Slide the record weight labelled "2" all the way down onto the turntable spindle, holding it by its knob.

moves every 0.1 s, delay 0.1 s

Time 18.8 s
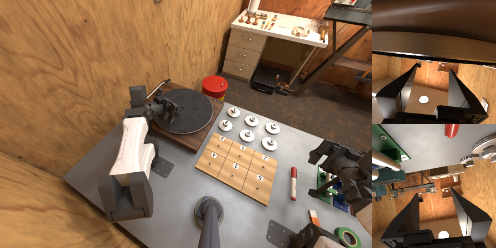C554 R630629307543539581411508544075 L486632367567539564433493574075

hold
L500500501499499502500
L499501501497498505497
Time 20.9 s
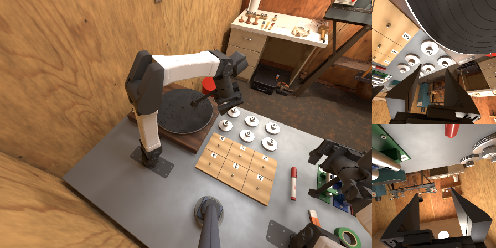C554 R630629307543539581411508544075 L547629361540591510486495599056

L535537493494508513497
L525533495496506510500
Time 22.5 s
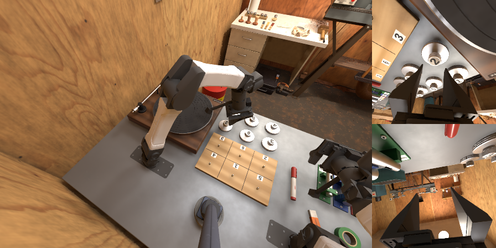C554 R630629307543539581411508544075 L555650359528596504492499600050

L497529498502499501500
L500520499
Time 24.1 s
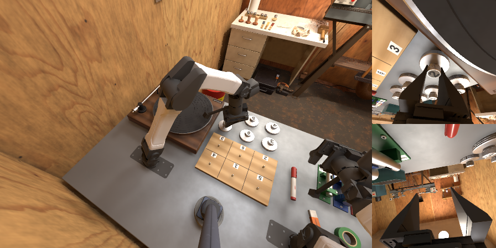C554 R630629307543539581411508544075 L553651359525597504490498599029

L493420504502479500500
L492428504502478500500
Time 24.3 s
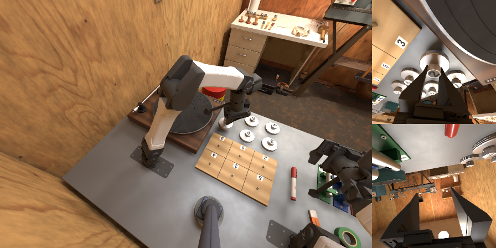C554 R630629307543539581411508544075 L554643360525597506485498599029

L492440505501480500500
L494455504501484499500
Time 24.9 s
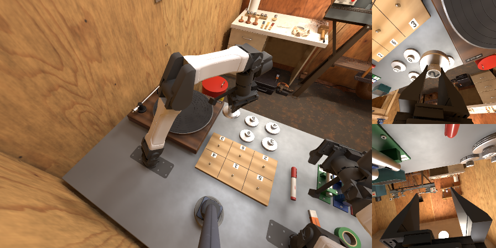C554 R630629307543539581411508544075 L554626361525596511469497595029

hold
L499491505502497498500
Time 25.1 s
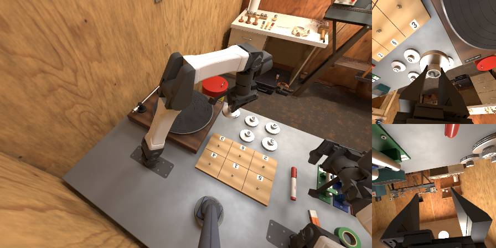C554 R630629307543539581411508544075 L553626361524596511468497595029

L495491507503494497500
L487490511503491495500
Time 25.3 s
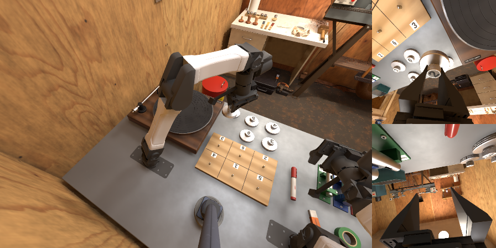C554 R630629307543539581411508544075 L553626361524596511467497595029

L471489515503485495500
L453489518503479495500
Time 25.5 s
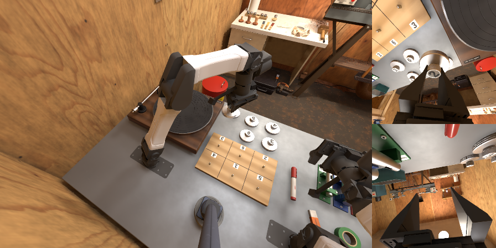C554 R630629307543539581411508544075 L552627362524596512465497593029

L440485521503475495500
L433483522503473495500
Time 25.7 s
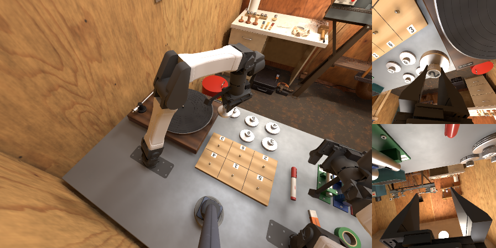C554 R630629307543539581411508544075 L544627364523596513456498590029

L431485522503472495500
L431488520503473496500
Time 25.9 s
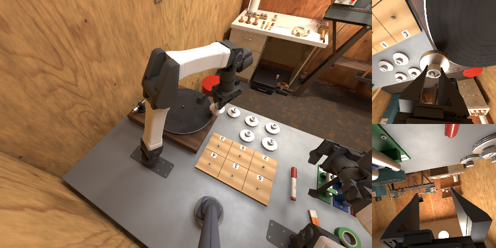C554 R630629307543539581411508544075 L534625367522596517446498584029

L431491519502473496500
L432492519502473496500
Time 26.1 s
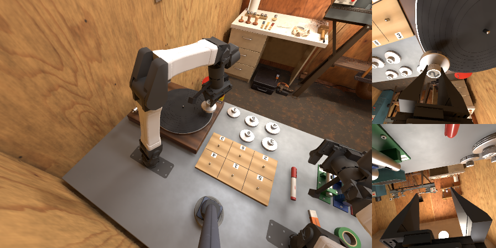C554 R630629307543539581411508544075 L524624369520596519436498577029

L435493520502474496500
L440494520503476496500
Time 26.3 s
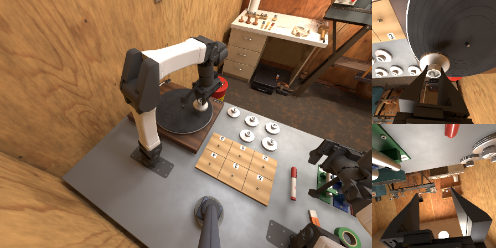C554 R630629307543539581411508544075 L515624372518596521427498568029

L450498517503480496500
L463503513503485496500
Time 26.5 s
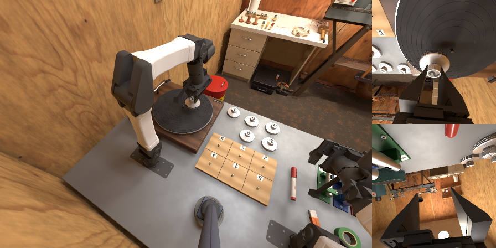C554 R630629307543539581411508544075 L506624375516596524420498560029

L476506508503490496500
L487507505502494497500
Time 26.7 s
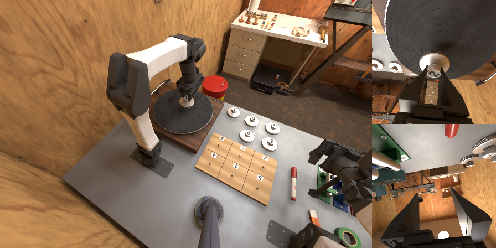C554 R630629307543539581411508544075 L501625376514596524416499554029

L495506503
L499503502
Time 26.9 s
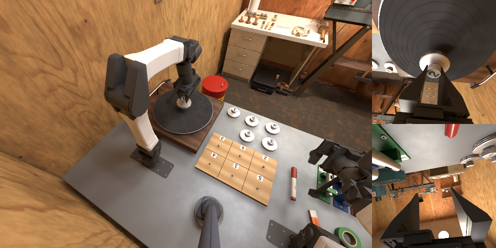C554 R630629307543539581411508544075 L500627376513596524415499553029

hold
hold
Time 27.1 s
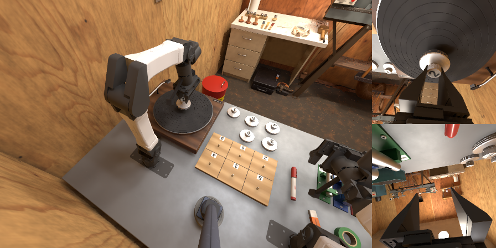C554 R630629307543539581411508544075 L500628376513596524415499553029

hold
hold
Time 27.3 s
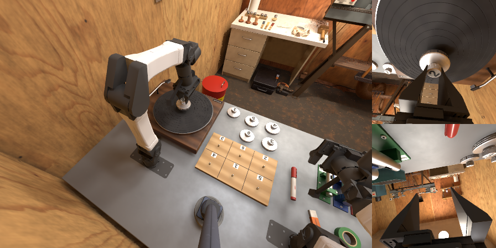C554 R630629307543539581411508544075 L500628377514596525415499553029

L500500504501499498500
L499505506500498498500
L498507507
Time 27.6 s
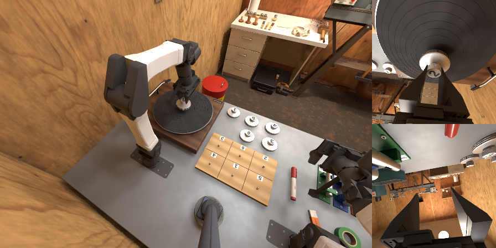C554 R630629307543539581411508544075 L500628377514596525415499552029

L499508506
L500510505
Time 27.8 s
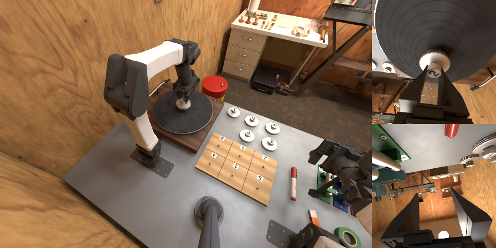C554 R630629307543539581411508544075 L499628377514596525414499551029

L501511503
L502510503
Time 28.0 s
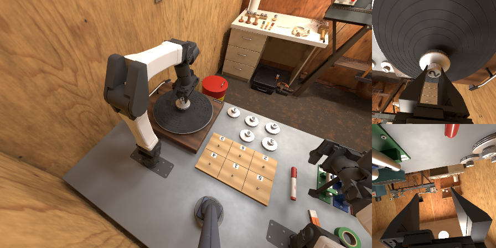C554 R630629307543539581411508544075 L499629378514596525414499551029

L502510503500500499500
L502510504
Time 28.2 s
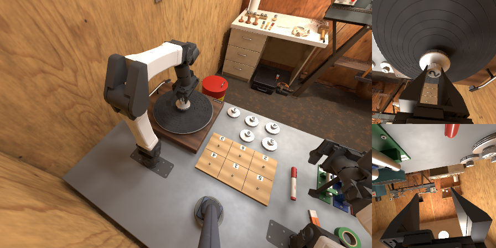C554 R630629307543539581411508544075 L499630378514596525414499551029

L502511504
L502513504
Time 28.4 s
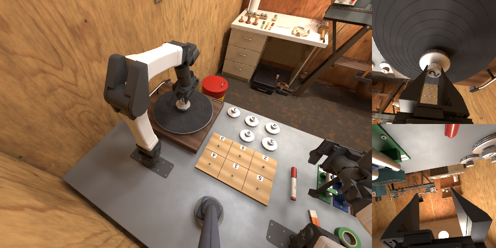C554 R630629307543539581411508544075 L499630378514596525414499551029

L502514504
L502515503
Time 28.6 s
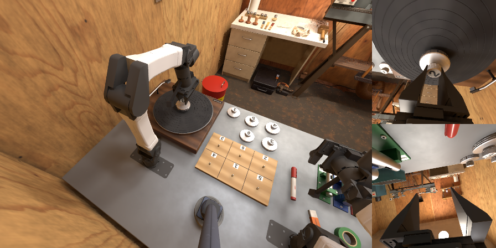C554 R630629307543539581411508544075 L499631378514596525414499551029

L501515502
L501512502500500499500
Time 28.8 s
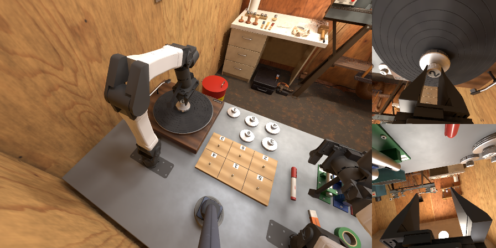C554 R630629307543539581411508544075 L499633378514596525414499551029

L501509502
hold
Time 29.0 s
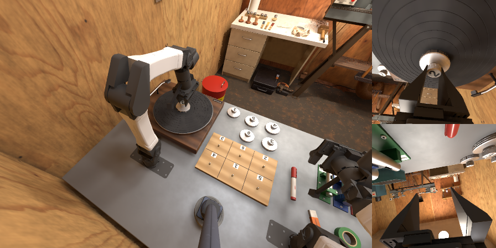C554 R630629307543539581411508544075 L499634378514596525414499551029

hold
L501503501500500500510
L501500500500500500525
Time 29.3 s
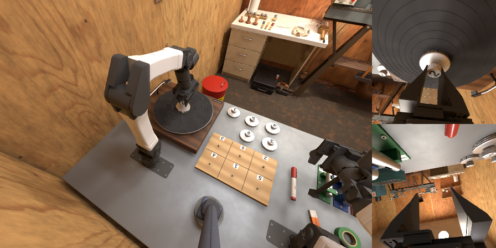C554 R630629307543539581411508544075 L499634378514596525414499551033

L501499500
hold
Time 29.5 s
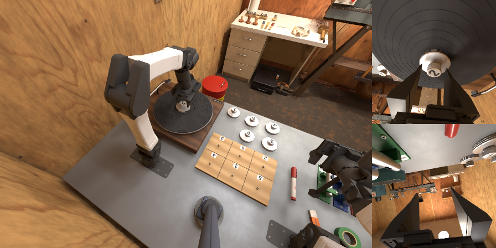C554 R630629307543539581411508544075 L499634378514596525414499551054

hold
L500497500
L499486500501500499500
L499472499502499498500
L498454496505500496500
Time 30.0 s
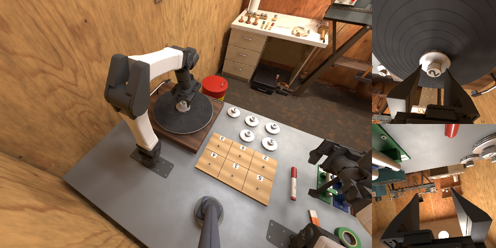C554 R630629307543539581411508544075 L499634378514596525414499551054

L497437493509500494500
L494426487513500491500
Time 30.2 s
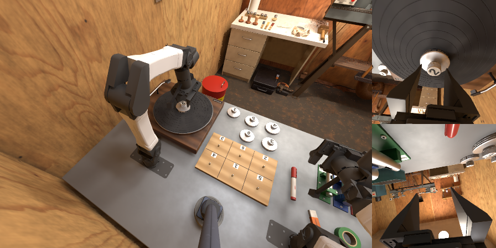C554 R630629307543539581411508544075 L499630378515596526414499551054

L490424481515501490500
L489436479514501491500
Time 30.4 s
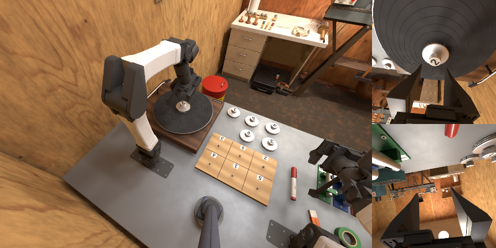C554 R630629307543539581411508544075 L499620378518593532414499551054

L490452481510501493500
L493471485
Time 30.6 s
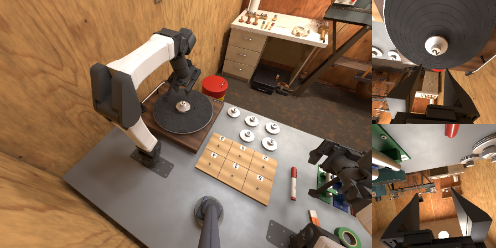C554 R630629307543539581411508544075 L498611375523589540414500551054

L495485491502501498500
hold
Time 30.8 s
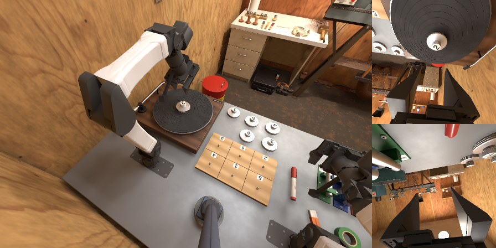C554 R630629307543539581411508544075 L497607374525587542414500551054

hold
hold
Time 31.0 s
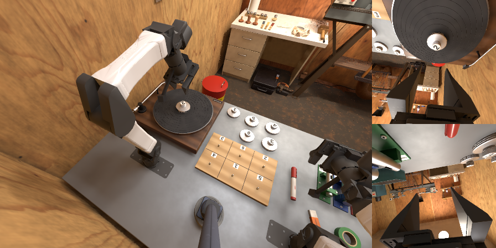C554 R630629307543539581411508544075 L496607373525587542414500551054

hold
hold
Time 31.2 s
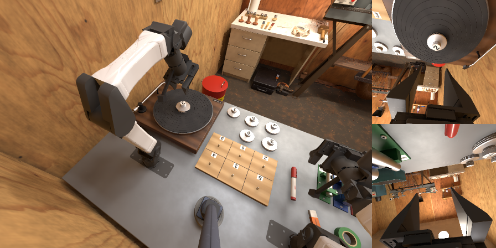C554 R630629307543539581411508544075 L496607373525587542414500551054

hold
hold
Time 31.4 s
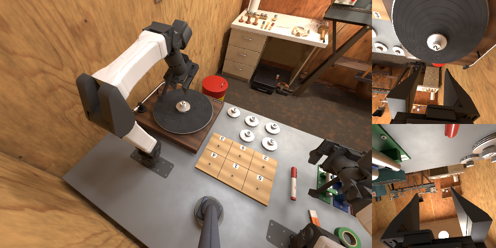C554 R630629307543539581411508544075 L496607373525587542414500551054

hold
hold
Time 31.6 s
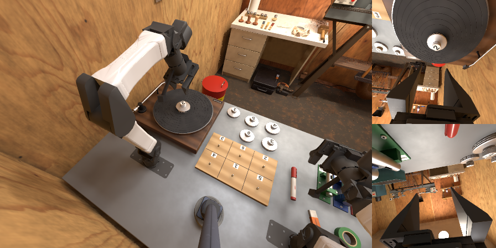C554 R630629307543539581411508544075 L496607373525587542414500551054

hold
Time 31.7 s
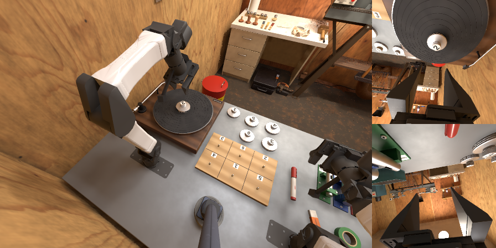C554 R630629307543539581411508544075 L496607373525587542414500551054

hold
hold
hold
hold
hold
L499494498
done
